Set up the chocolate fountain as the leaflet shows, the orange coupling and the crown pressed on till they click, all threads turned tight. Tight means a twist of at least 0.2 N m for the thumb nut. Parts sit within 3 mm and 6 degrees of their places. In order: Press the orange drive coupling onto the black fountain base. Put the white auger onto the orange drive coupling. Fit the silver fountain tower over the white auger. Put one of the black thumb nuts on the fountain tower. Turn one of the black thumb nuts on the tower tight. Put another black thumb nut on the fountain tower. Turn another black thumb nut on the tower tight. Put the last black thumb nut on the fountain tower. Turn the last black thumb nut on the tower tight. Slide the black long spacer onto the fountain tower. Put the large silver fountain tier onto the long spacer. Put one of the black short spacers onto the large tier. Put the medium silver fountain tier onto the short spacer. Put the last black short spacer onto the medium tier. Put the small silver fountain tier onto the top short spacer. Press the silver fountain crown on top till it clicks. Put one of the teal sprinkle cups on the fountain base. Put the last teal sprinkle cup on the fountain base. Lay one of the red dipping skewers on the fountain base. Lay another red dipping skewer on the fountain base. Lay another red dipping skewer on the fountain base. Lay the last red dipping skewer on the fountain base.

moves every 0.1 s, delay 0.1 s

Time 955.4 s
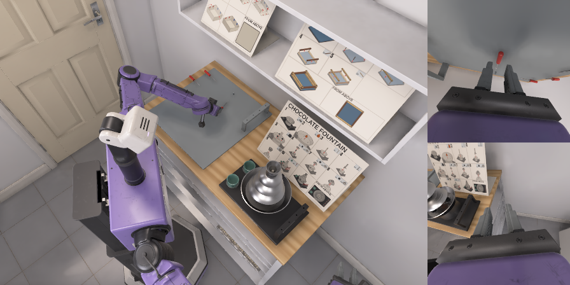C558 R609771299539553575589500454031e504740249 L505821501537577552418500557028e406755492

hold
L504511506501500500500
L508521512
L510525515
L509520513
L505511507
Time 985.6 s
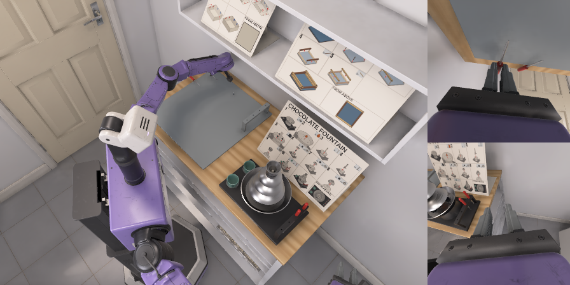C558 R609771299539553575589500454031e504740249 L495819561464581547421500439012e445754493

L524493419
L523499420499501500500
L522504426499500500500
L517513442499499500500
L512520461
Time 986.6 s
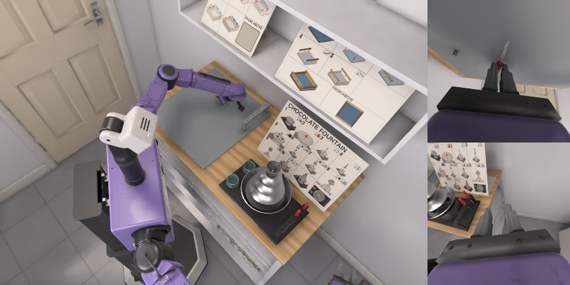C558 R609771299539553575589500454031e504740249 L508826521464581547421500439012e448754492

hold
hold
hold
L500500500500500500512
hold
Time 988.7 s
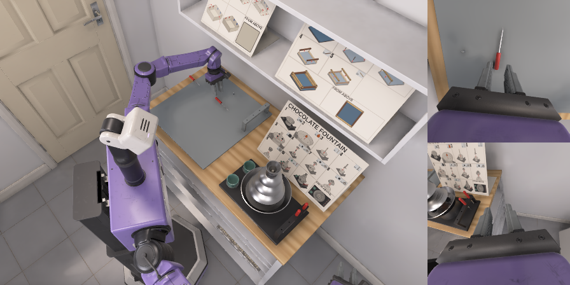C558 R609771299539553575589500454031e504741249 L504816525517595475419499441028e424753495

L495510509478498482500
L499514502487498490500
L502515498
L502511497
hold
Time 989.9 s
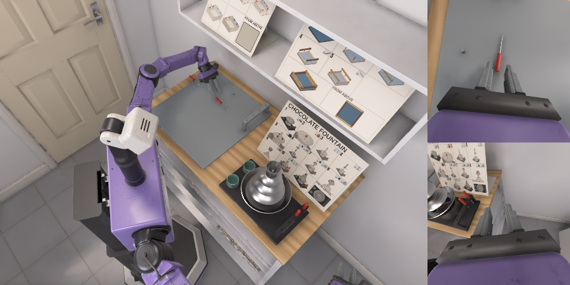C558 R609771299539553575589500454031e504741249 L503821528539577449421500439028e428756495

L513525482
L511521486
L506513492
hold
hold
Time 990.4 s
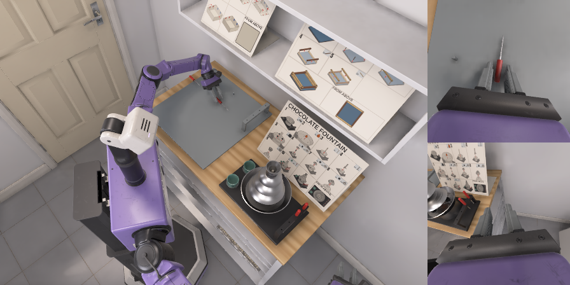C558 R609771299539553575589500454031e504741249 L507829522539576449420500440028e429758495

L500499500501500500472
hold
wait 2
L500500500
hold
hold
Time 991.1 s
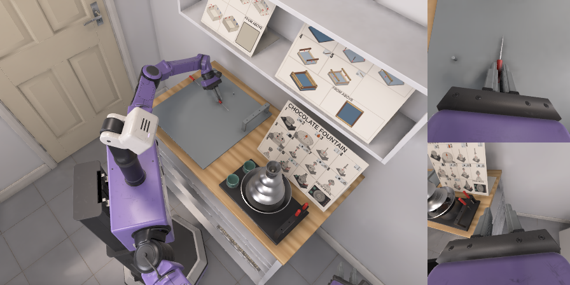C558 R609771299539553575589500454031e504741249 L507829522539577449420501440012e429757495

L500489498
L500477494501502501500
L502465480505509503500
L503460464510517506500
L505458445515525508500
L507456434519530509500
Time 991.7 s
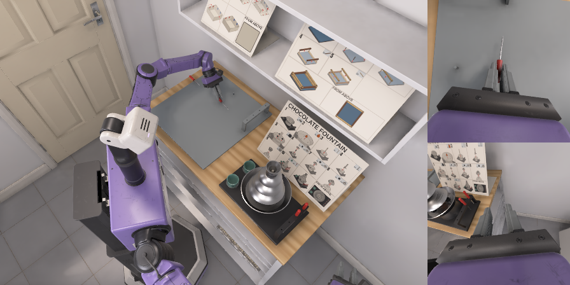C558 R609771300539553575589500454031e504741249 L507818515530582451414501449012e423754495

L507457426522532509500
L508459424523534507500
L509462422523533504500
L510464421521533502500
L511466420519532500500
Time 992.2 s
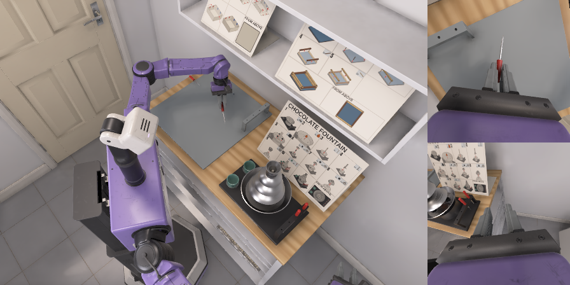C558 R609771299539553575589500454031e504741249 L511803488505595469401501489012e425751495

L512469420518532499500e543491497
L513471420517531497500
L514472420515530495500
L514472420514530494500
L514473420513529493500
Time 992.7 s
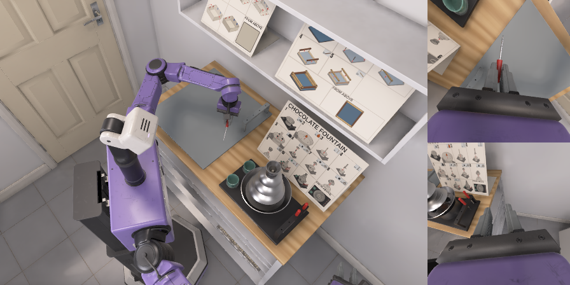C558 R609771299539553575589500454031e504741249 L516789454499600496406500534012e442746494

L515474420512529492500
L516475420511529491500e558477466
L517476420510529491500
L518477421509529490500
L520478421508528489500
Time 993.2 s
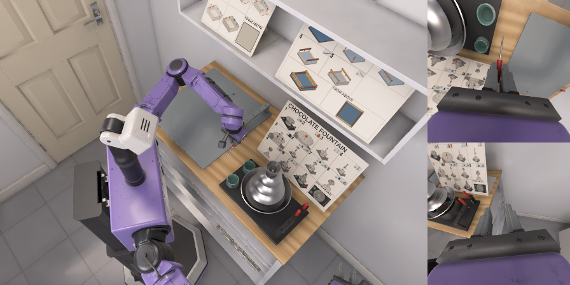C558 R609771299539553575589500454031e504741249 L523778421512599512429500570012e468736481

L523479421507528487500
L526481421506528486500e537483445
L530483422505528485500
L534487425504527484500
L538491430504525483500
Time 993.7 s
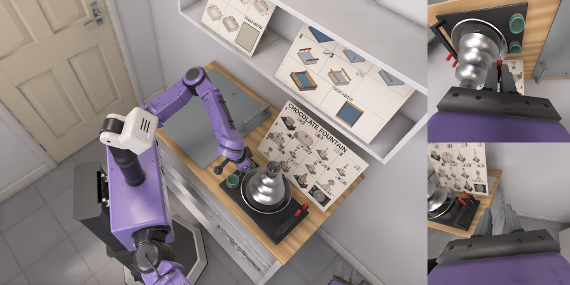C558 R609771299539553575589500454031e504741249 L533770388534593515462499593012e485726458

L541497438503521483500
L544502447502518483500e517511463
L549510457500514483500
L555516464500512482500
L562524469499510482500
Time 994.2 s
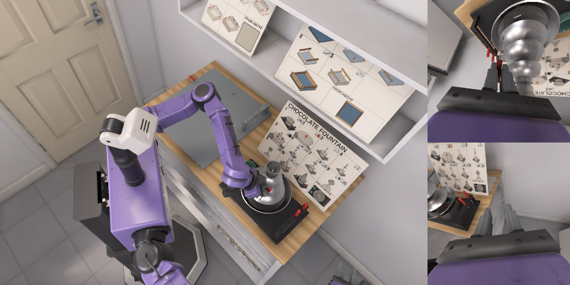C558 R609771299539553575589500454031e504741249 L552770361560580505493499600012e495729437

L564529471499509481500
L553530477499507484500
L538529485499505488500
L521526493
L509524499e503519498
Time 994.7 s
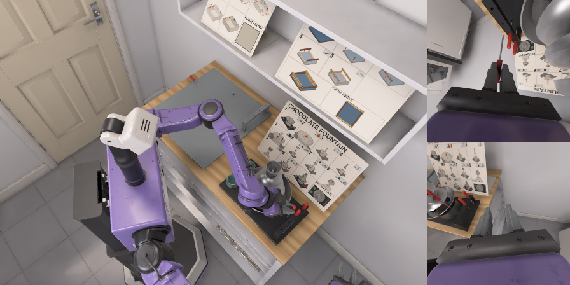C558 R609772299539553575589500454031e504741249 L573780350575566498503499600012e499738429

L503521502
L501517503
L501511502
hold
hold
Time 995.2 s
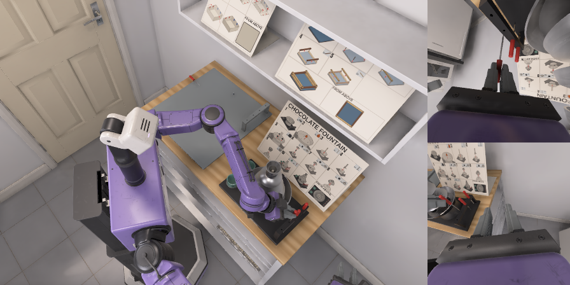C558 R609771299539553575589500454031e504741249 L575788350577564497504500600012e500744428

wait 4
L500500500
L500500500501500500500
L500503500
L500505500
L500507500
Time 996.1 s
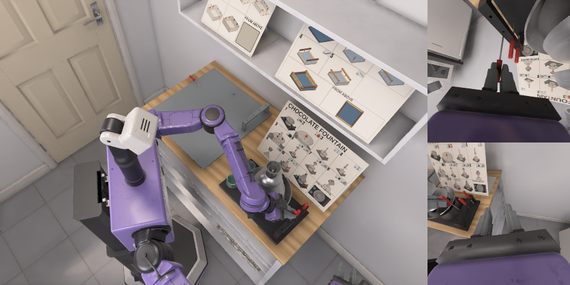C558 R609771299539553575589500454031e504741249 L575789350576564497504499600012e500744428

L500506500
L500506500
L500505500
L500504500
hold
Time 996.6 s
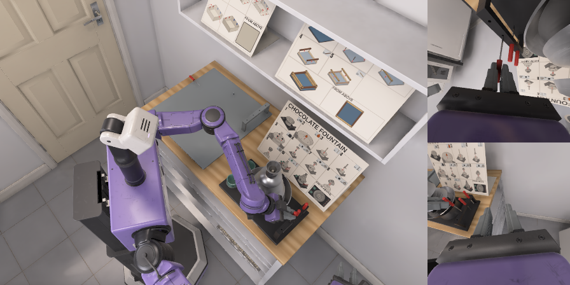C558 R609771299539553575589500454031e504741249 L575792350576564497504499600012e500745428

hold
hold
L499512500
L499524500
L500533500
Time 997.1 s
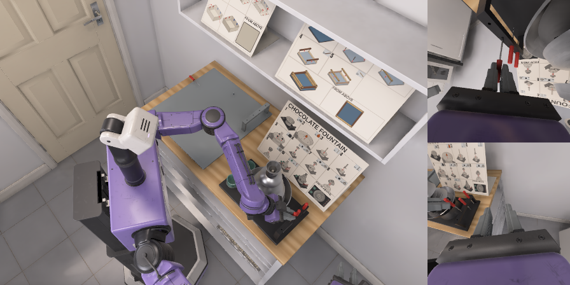C558 R609771299539553575589500454031e504741249 L575794350576565497504499600012e500746428

L500532500
Re500500500 L500527500e500517499
L499520501
hold
L500504501
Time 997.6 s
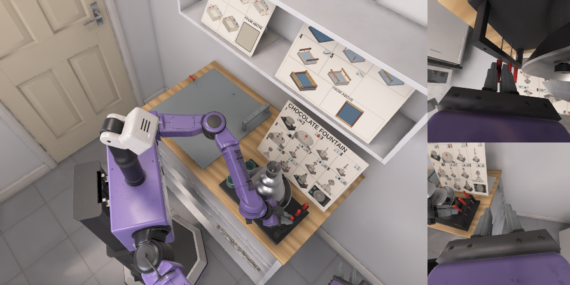C558 R609771299539553575589500454031e504741249 L575806350576564497504499600012e500752427

L500501500
hold
hold
L500500500500500500512
hold
hold
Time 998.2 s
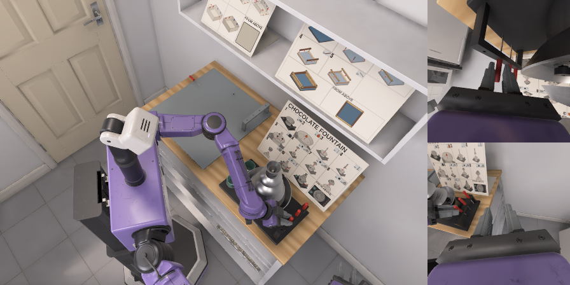C558 R609771299539553575589500454031e504741249 L575806350576564497504499600024e500753427

hold
L493494501
L482484502
L467470504500497503500
L452458508500493509500
L446452512500489513504e495459510
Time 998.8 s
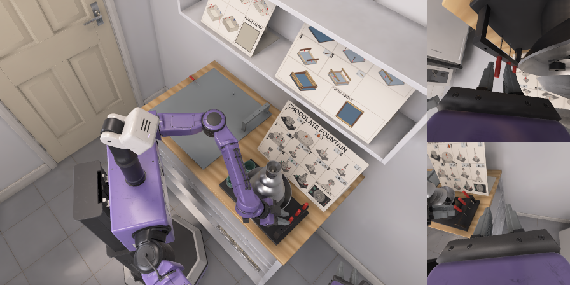C558 R609772299539553575589500454031e504741249 L571802350576565498504499600024e500749429

L446452514500486516500e493460508
L452460519499485516500e493467508
L459469524498483515500e493474509
L464478535498480514500
L466486547497477514500
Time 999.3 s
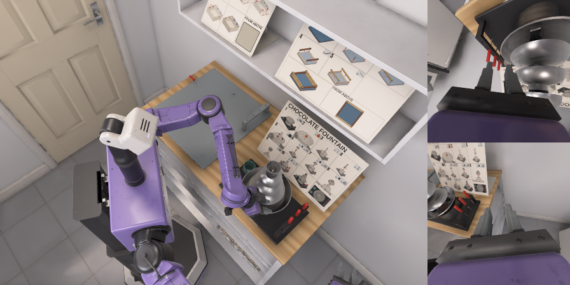C558 R609771299539553575589500454031e504741249 L548783358560580510483500599028e497733435

L466493560496473514500
L467499571495469514500
L469505579494467513500e480503556
L471509583494466512500e476510560
L473513584493466510500
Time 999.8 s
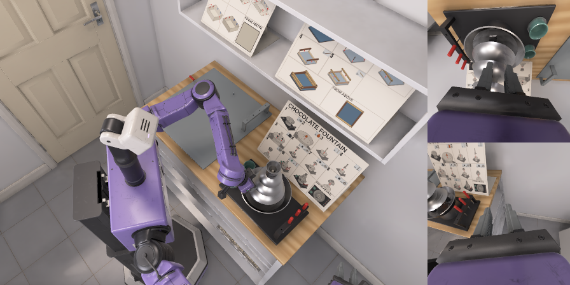C558 R609771299539553575589500454031e504741249 L535781384537590523446501584028e490731455

L475516584493466509500
L476517583493466507500
L477518583493467506500
L477519583493468506500e445523553
L478519584492469505500
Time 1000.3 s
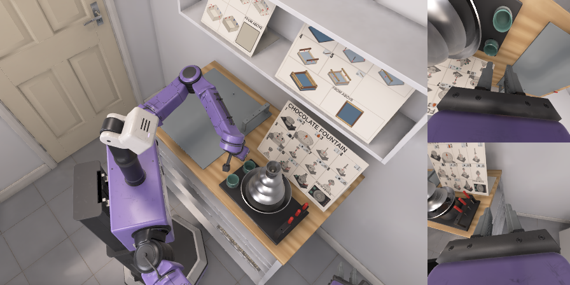C558 R609771299539553575589500454031e504741249 L526787415517595525415501553028e476737475

L477519584492470504500
L476518584492472503500
L475518583492473502500
L474517582492474501500
L473517582492476501500
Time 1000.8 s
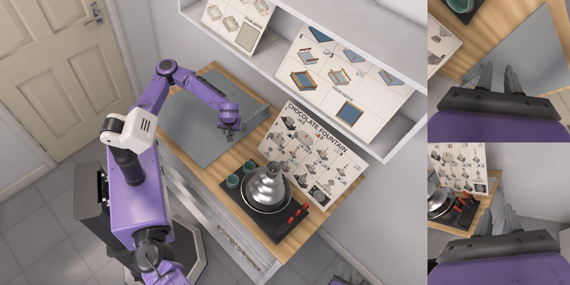C558 R609771299539553575589500454031e504741249 L516795450503598517401500514028e448746492

L472517582492477500500
L472517582492479500500
L471516581493480499500
L470515581493483499500
L468514580494484499500
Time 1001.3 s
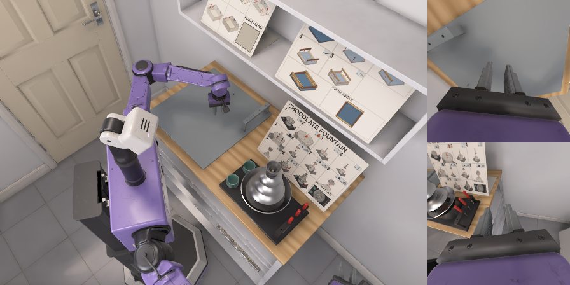C558 R609771299539553575589500454031e504741249 L504802484499600505402500481028e422751495

L467514580494486498500
L466513580494487498500
L465513579494489497500
L465513579494490497500
L465514578495490497500
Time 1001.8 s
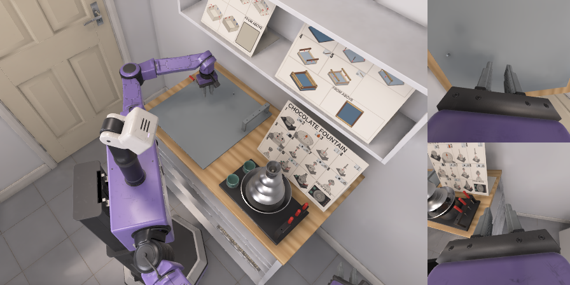C558 R609771299539553575589500454031e504741249 L490807517502600495408500462028e410753493

L465514578495490497500
L467514575495491497500
L469514571496492497500
L472515564496493498500
L477515552497493498500
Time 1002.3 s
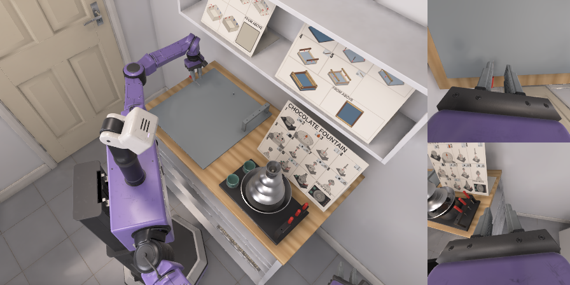C558 R609771299539553575589500454031e504741249 L474814551509599486414500448028e419752495

L483516540
L491516523500497499500
L497515511
L501510503
hold
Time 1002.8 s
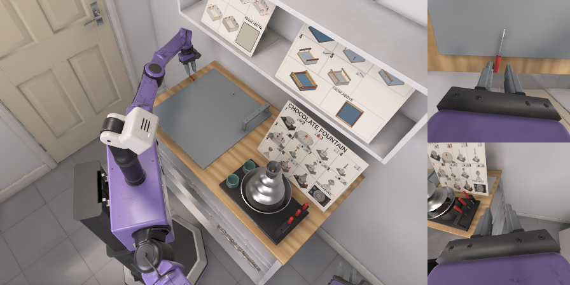C558 R609771299539553575589500454031e504741249 L468821564511598483417500443028e434755495

hold
hold
hold
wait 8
L501514499
L501527498
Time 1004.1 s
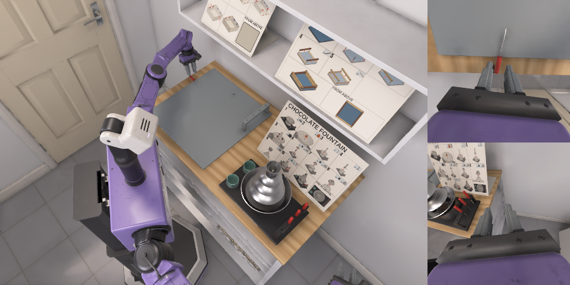C558 R609771299539553575589500454031e504741249 L469821564511598484417500444028e435755495

L502533497500501500500
L502527497
L502515498
L501506499
hold
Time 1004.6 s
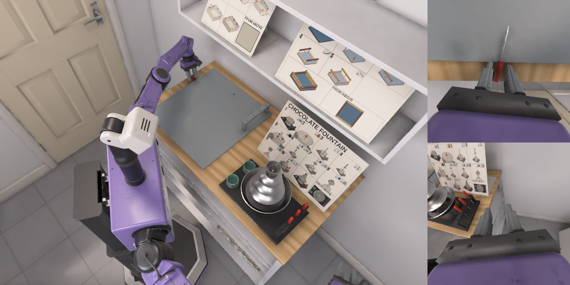C558 R609771300539553575589500454031e504741249 L470832563511598484417500444028e438760494

L500500500501500500472
hold
hold
hold
hold
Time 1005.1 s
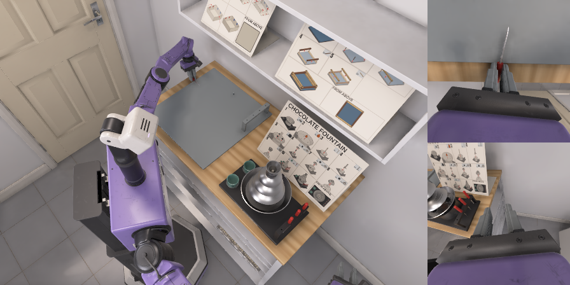C558 R609771299539553575589500454031e504741249 L470832563511598485417501444012e437759494

hold
L501489499
L502479496500500501500
L507471486502501502500
L514471473503502503500
L523470459506503504500
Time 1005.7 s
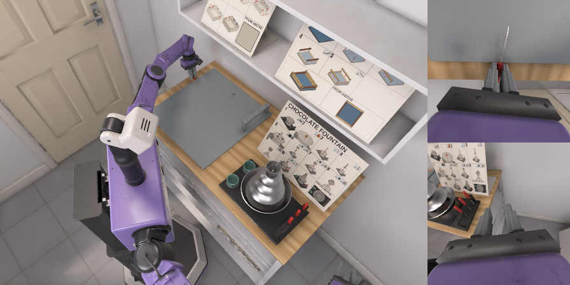C558 R609771300539553575589500454031e504741249 L471826561509599486417500445012e427754495

L531467447508504505500
L537465438510505505500
L540464432511505506500
L540466430511506506500
L540467429511506507500
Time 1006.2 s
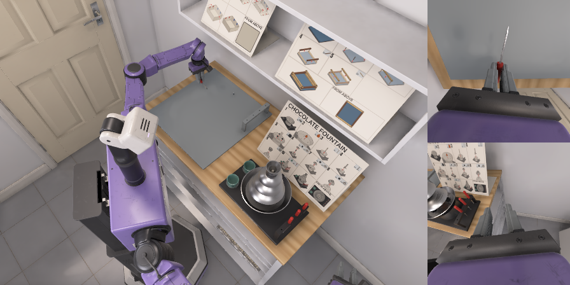C558 R609771299539553575589500454031e504741249 L485812538502600499414501450012e413753494

L538470428511508507500
L536471427511510507500
L534472425512513506500
L532472424513516506500
L530473422513518505500
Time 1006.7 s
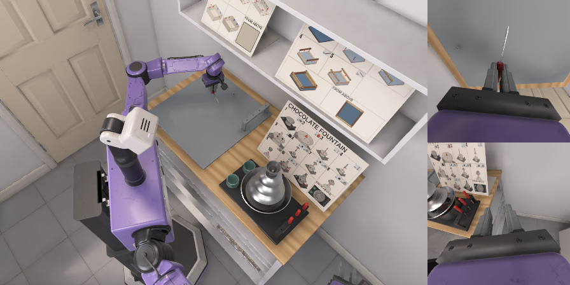C558 R609771299539553575589500454031e504741249 L499800511494599515408501460012e419751495

L528474422514520505500e546488500
L526475421514521503500
L524475421514523503500
L523476420515524501500
L522476420515526500500
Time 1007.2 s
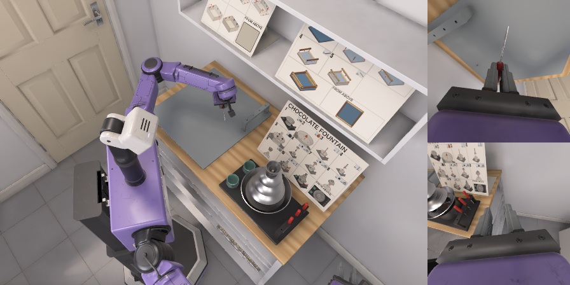C558 R609771299539553575589500454031e504741249 L512788475497592539400501492012e443743493

L520477420516527499500
L519477420515529498500
L518478419515530497500e557470461
L518478418515530495500e554472456
L519479418515531493500
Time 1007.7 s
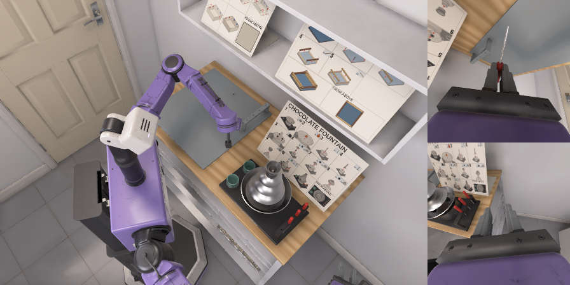C558 R609771299539553575589500454031e504741249 L520779445516582555404500527012e462732483

L520480418514531492500
L521481418513531490500
L523483417513531489500e535482442
L525486417512532487500
L527488417512532486500
